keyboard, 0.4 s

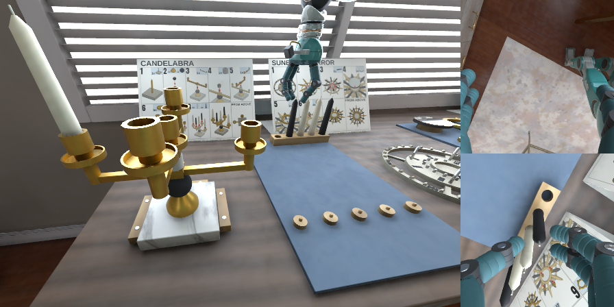R 206 108 541, -1 100 0, -61 0 79, 28, tips 0 -23 146, 12 22 147, -12 22 147. L -452 -120 -257, 0 100 0, 83 0 56, 126, tips 0 75 145, 12 -74 147, -12 -74 147. Base. Head -34 30. Camera 276, 0 50 87, 100 0 0

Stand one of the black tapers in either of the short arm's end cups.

R> f44 x1
